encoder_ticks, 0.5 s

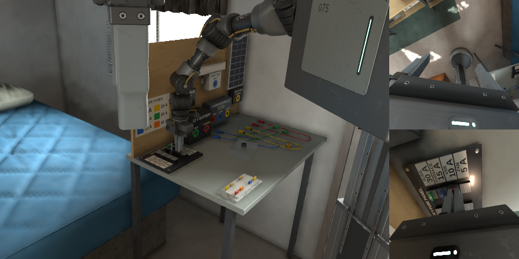R joints 51 73 -110 74 -32 3 58, 298 -646 841, 0 0 -100, -59 80 0, 4. L joints 137 23 -133 84 -74 44 141, 563 292 1370, 0 0 -100, 0 -100 0, 110. Torso joints 928. Base. Camera 581 582 1453, -25 -89 -38, -97 25 5
2632,2881,801,2895,1680,2079,2712,4,3604,2310,530,3008,1204,2548,3650,110,928,0,0,2048

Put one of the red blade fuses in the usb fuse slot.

2608,2855,800,2853,1701,2100,2711,0,3602,2298,529,2997,1202,2554,3649,110,927,0,0,2048
